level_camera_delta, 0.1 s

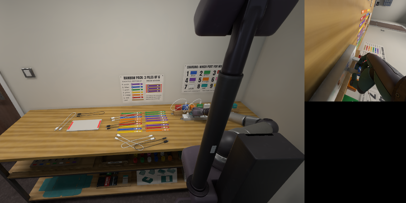R 375 765 1060, -8 49 87, -100 1 -10, 5, tips 18 33 107, 18 60 109, 7 46 62, -10 44 55, -22 42 51. Base. Camera 823, 0 52 85, 100 0 0

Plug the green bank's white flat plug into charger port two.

R499504500500500500495t500509495i502490495m500500500r500500500l501499501 B500500500
